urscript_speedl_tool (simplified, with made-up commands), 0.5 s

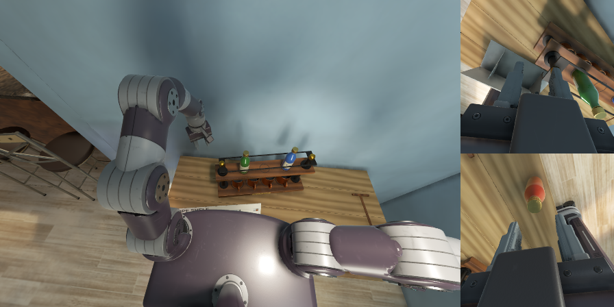R 630 828 -30, 0 100 0, -27 0 -96, 52. L -131 633 458, 0 100 0, 89 0 45, 40. Base. Camera 1076, 0 84 54, 100 0 0

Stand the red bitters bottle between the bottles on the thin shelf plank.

right: speedl(in_tool([0.009, -0.005, 0.052, 0.00, 0.00, 0.00]), a=5)
right: rq_move(114)
left: speedl(in_tool([0.000, -0.001, 0.000, 0.00, 0.00, 0.00]), a=5)
left: rq_move(146)
set_base([0.000, 0.000, 0.000])
